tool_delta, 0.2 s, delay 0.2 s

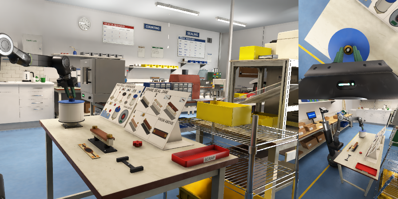R -488 151 1428, 11 91 40, 97 0 -26, 29. Base. Camera 350, 0 11 99, 100 -3 0

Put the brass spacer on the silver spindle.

R499500500500500500525 B500500500
